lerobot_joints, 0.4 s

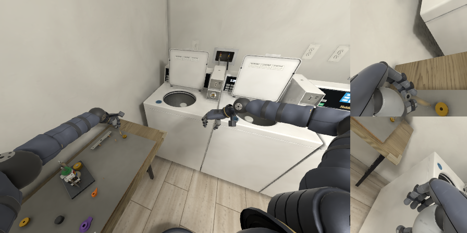R joints 102 80 -119 100 105 -36 -35, 519 -398 1013, 11 -7 -99, 73 68 3, 39, tips 15 19 125, 21 74 126, 4 74 125, -12 74 122, -28 76 110. L joints 79 15 -96 42 72 -40 27, 770 136 963, 3 -1 -100, -98 17 -3, 4, tips 15 -38 124, 23 -56 125, 6 -58 125, -10 -40 59, -21 -40 54. Torso joints 790. Base. Camera 130 -30 1511, 71 -27 -65, -35 -94 0
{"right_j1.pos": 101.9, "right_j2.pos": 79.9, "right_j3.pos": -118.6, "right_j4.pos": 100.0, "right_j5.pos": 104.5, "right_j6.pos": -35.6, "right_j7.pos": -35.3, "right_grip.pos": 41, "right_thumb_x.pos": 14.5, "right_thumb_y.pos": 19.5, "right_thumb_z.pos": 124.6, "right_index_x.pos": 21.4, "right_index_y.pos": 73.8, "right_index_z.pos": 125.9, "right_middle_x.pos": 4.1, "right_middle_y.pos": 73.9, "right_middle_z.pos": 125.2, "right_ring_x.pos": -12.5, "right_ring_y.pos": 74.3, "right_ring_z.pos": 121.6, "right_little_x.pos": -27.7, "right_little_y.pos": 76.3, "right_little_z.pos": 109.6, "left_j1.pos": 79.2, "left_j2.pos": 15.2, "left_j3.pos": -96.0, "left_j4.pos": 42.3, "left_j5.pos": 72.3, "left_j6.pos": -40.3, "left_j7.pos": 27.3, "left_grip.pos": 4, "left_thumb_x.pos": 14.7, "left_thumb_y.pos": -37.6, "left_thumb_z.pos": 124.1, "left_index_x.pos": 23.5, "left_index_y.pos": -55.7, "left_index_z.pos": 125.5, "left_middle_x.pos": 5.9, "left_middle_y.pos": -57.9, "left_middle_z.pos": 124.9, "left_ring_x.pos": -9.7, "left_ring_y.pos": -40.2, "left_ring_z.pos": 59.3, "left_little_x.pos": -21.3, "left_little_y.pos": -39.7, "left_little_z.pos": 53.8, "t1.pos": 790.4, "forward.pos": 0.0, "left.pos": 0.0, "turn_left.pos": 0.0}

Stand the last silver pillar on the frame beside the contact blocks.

{"right_j1.pos": 102.2, "right_j2.pos": 80.0, "right_j3.pos": -118.6, "right_j4.pos": 100.3, "right_j5.pos": 104.2, "right_j6.pos": -35.8, "right_j7.pos": -34.9, "right_grip.pos": 41, "right_thumb_x.pos": 14.7, "right_thumb_y.pos": 19.5, "right_thumb_z.pos": 124.9, "right_index_x.pos": 21.4, "right_index_y.pos": 74.5, "right_index_z.pos": 125.9, "right_middle_x.pos": 4.2, "right_middle_y.pos": 74.0, "right_middle_z.pos": 125.1, "right_ring_x.pos": -12.4, "right_ring_y.pos": 74.1, "right_ring_z.pos": 121.6, "right_little_x.pos": -27.7, "right_little_y.pos": 76.5, "right_little_z.pos": 109.5, "left_j1.pos": 84.4, "left_j2.pos": 24.3, "left_j3.pos": -97.1, "left_j4.pos": 56.6, "left_j5.pos": 75.4, "left_j6.pos": -42.8, "left_j7.pos": 24.8, "left_grip.pos": 0, "left_thumb_x.pos": 16.7, "left_thumb_y.pos": -48.3, "left_thumb_z.pos": 121.0, "left_index_x.pos": 22.0, "left_index_y.pos": -49.1, "left_index_z.pos": 122.9, "left_middle_x.pos": 5.6, "left_middle_y.pos": -53.7, "left_middle_z.pos": 122.9, "left_ring_x.pos": -10.0, "left_ring_y.pos": -41.2, "left_ring_z.pos": 57.1, "left_little_x.pos": -21.6, "left_little_y.pos": -41.5, "left_little_z.pos": 50.5, "t1.pos": 789.4, "forward.pos": 0.0, "left.pos": 0.0, "turn_left.pos": 0.0}
